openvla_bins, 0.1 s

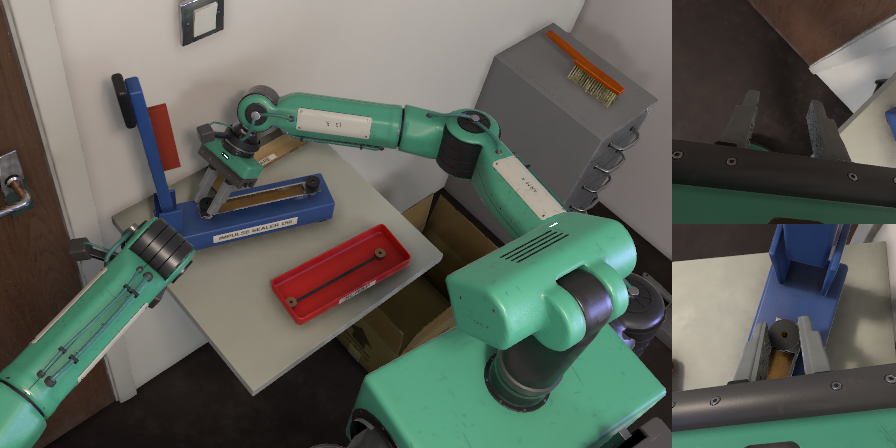R -240 -41 1390, -50 78 36, -72 -61 33, 27. L -344 125 1151, -52 42 74, 24 -76 60, 46. Base. Camera 1216, 12 -58 -80

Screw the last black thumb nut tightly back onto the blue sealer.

128 128 128 124 146 155 0 128 128 128 128 128 128 106 128 128 128
